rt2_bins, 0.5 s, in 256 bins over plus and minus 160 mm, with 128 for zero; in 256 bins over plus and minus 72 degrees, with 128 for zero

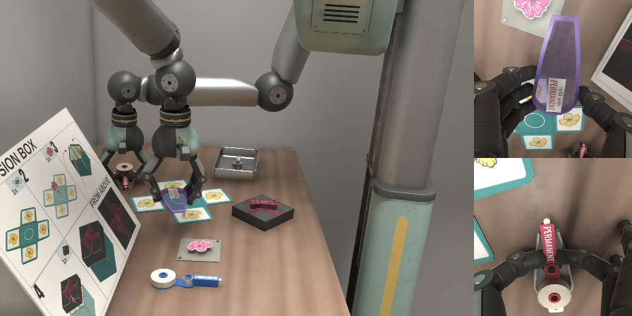R 511 -50 11, 3 1 -100, 92 39 3, 8, tips 0 -16 128, 23 79 145, 0 9 130, -23 78 145. L 332 124 79, -1 -1 -100, 92 40 -1, 48, tips 0 36 145, 23 -26 146, 0 -29 146, -23 -25 146. Base. Camera 84 1010 504, 13 -93 -35, -99 -16 6

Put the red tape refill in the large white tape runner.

0 128 128 128 134 131 128 255 128 128 128 128 128 128 128 128 128 128 128 128 128 128 128 128 128 128 188 128 128 128 128 128 128 128 128 128 128 128 128 128 128 128
